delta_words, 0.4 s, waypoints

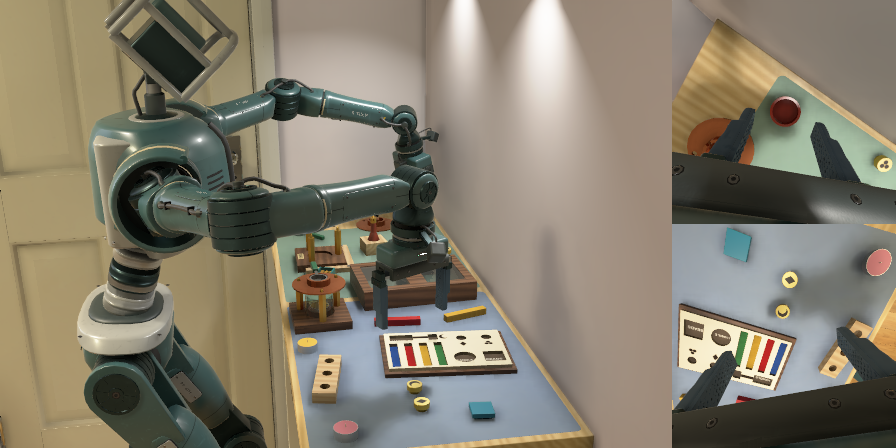R 106 587 1239, -1 100 1, -84 0 -54, 110. L 192 650 2038, 19 98 10, 47 0 -88, 62. Base. Camera 1594, -1 33 94, 100 3 0

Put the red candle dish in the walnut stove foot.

R right 0 tipaway 0 L right 3 down 64 near 5 tipaway 1 tipright 1 B500500500
